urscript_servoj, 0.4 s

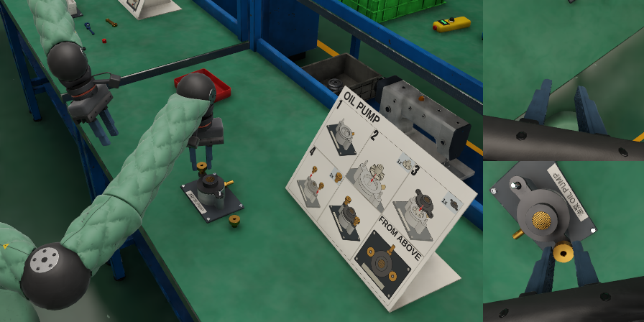R joints 92 51 -79 96 -88 102 149, 816 -317 77, 0 0 -100, -98 22 0, 25. L joints 130 12 -111 112 107 -56 -124, 618 -198 136, 26 -21 -94, -62 -78 0, 32. Torso joints 470. Camera 535 -1366 966, 27 73 -63, 93 -35 -1
servoj([1.5998, 0.8852, -1.3786, 1.6822, -1.5383, 1.7789, 2.5959]) # right
rq_move(198) # right
servoj([2.2702, 0.2025, -1.9323, 1.9548, 1.8607, -0.9701, -2.1639]) # left
rq_move(182) # left
set_torso([0.470])

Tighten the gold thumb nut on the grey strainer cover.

servoj([1.5976, 0.8841, -1.3773, 1.6804, -1.5386, 1.7790, 2.7227]) # right
rq_move(174) # right
